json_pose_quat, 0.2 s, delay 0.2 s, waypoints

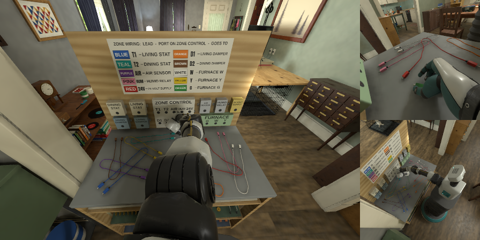R -55 -706 881, -55 -45 -70, -63 78 0, 17, tips 15 24 124, 15 69 125, 6 44 75, -10 40 66, -21 39 60. Base. Head -83 39. Camera -1 -93 1554, 9 -77 -63, -99 -12 0
{"arm": {"position": [-0.055, -0.706, 0.881], "rotation": [0.363, 0.308, -0.870, 0.128], "gripper": 0.017, "thumb": [0.015, 0.024, 0.124], "index": [0.015, 0.069, 0.125], "middle": [0.006, 0.044, 0.075], "ring": [-0.010, 0.040, 0.066], "little": [-0.021, 0.039, 0.060]}, "base": [0.000, 0.000, 0.000], "head": [-1.452, 0.682]}

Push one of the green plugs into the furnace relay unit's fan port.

{"arm": {"position": [-0.061, -0.710, 0.860], "rotation": [0.358, 0.317, -0.869, 0.130], "thumb": [0.015, 0.024, 0.125], "middle": [0.006, 0.043, 0.074]}, "base": [0.000, 0.000, 0.001], "head": [-1.443, 0.682]}
